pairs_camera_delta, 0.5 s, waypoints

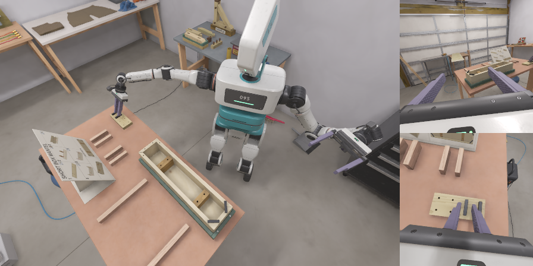R -589 -146 1309, -32 81 49, -72 -55 42, 31. L 511 98 750, -91 38 -16, -40 -74 54, 128. Base. Camera 1015, -2 -59 -81

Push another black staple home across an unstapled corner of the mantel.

R: position x=-6 y=+17 z=+13 rotation rx=-0.1 ry=-0.4 rz=+0.3 | L: position x=-1 y=+0 z=+0 rotation rx=+0.0 ry=+0.0 rz=-0.1 | base forward=+0 left=+0 turn_left=+0.0
